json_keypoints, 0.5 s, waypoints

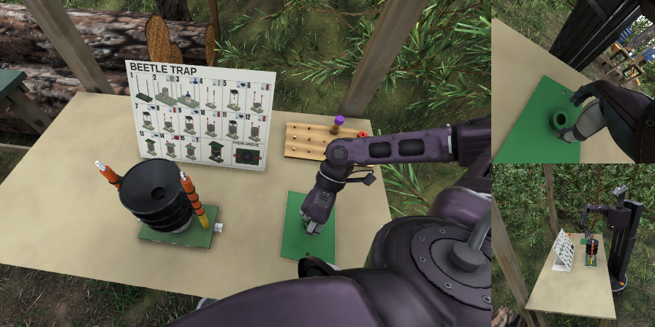R 230 -270 56, 0 0 -100, -65 76 0, 51, tips 13 7 105, 20 71 105, 6 70 105, -9 34 56, -18 33 50. Base. Camera 115 -29 630, 51 -20 -84, -37 -93 0
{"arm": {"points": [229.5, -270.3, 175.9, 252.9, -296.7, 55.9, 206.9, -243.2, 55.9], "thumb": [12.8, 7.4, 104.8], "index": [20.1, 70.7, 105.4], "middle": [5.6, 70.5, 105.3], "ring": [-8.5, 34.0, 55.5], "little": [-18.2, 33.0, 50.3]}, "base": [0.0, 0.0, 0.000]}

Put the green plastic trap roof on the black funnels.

{"arm": {"points": [232.6, -269.7, 140.3, 251.2, -290.9, 20.4, 214.9, -248.5, 20.2], "thumb": [12.9, 14.3, 104.8], "index": [20.1, 61.3, 105.4], "middle": [5.6, 61.0, 105.3], "little": [-18.0, 33.0, 50.4]}, "base": [0.1, 0.1, 0.000]}
